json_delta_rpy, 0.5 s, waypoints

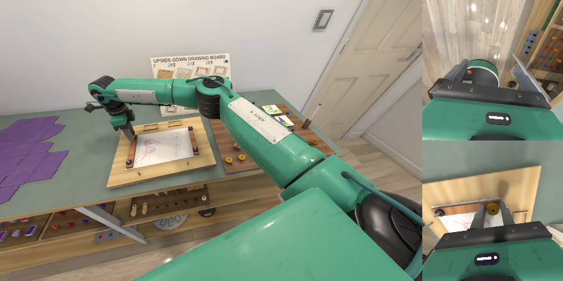R 682 116 58, 0 0 -100, 99 -11 0, 36. L 200 603 44, 0 -1 -100, 98 -19 0, 110. Base. Head -23 46. Camera 127 -29 486, 64 -28 -72, -39 -92 0

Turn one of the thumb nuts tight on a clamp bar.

{"right": {"position": {"x": 0.7, "y": -0.4, "z": -0.2}, "rotation": {"roll": 0.4, "pitch": 0.0, "yaw": 45.6}}, "left": {"position": {"x": 0.1, "y": 0.0, "z": -0.1}, "rotation": {"roll": 0.1, "pitch": 0.0, "yaw": 0.0}}, "base": {"forward": 0.0, "left": -0.1, "turn_left": 0.0}}
